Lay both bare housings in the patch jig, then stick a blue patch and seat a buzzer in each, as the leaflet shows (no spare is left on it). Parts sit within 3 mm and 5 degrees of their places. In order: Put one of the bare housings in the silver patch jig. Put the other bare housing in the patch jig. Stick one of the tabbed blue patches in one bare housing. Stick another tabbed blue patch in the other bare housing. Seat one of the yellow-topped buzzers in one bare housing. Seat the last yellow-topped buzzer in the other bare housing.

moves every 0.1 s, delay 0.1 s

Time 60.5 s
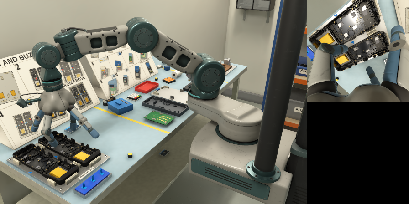C526 R424627455507600495529503596073t500455658i619500642m500546658r379500641e488555481

R515499481499482502500t500512500m500487500
R515502480500482502500t500512500m500487500
R515502481500482502500t500512500m500487500
R515502480500481501500t500512500m500487500
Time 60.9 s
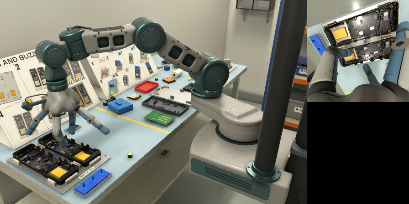C526 R430627447505600496503504600042t500470658i623500638m500531658r376500638e493556478

R515502480500481501500t500512500m500487500e510506492
R515502481500482501500t500502499m500497499e511507493
R515502481500482501500t500504498i498500502m500493497r502500502e510506493
R515502481500481501500t500501500i501500500m500498499r500500499
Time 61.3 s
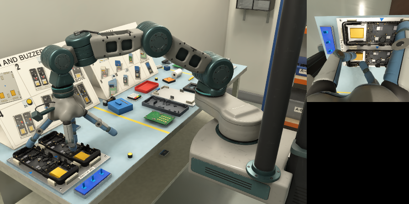C526 R437627439504600497476504597021t500480657i623500638m500520657r376500638e497558474

R515503480500481501500t500505499i498500502m500494498r502500501
R515502481500482502500i494500505m500496499r503500503
R515502481500482502500t500502499r506500505
R515502481500482501500i493500505r507500505
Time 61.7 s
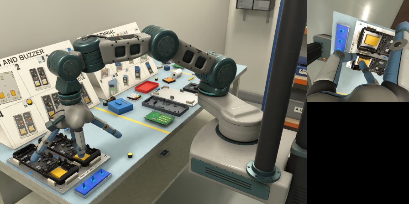C526 R443628431502600498450503587011t500485656i620500642m500514655r379500641e502560470

R514502481500482501500i494500505r506500505e508506490
R514502481501482501500i495500504r506500505
R514502482501483501500i496500503r505500504
R513502483500485501500r501500501
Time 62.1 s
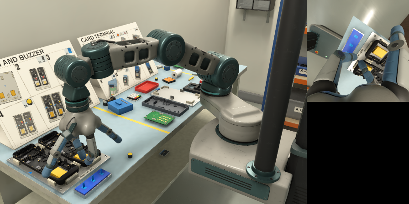C526 R449629422501600500427501568010t500485656i613500647m500513655r387500647e506562466

R510502487500488501500i498500501r498500498
R507500491500491500500r498500498
R504500495501494500500r497500498
R502500497r499500499
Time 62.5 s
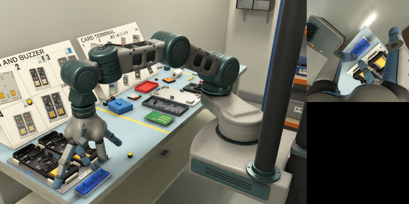C526 R452630418500600500418500558010t500485656i611500648m500513655r386500646e508562463

R502500498500499500500r502500501
Rr501500501
Rr503500502
hold
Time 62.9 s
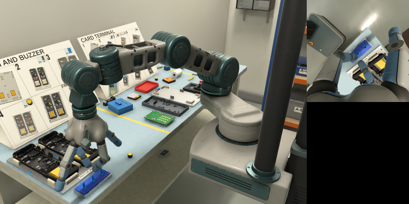C526 R453630417500600500417500556010t500485656i611500648m500513655r387500647e508562463

Rr501500500
Rr501500501
Rr502500501
Rr502500501
Rr501500500
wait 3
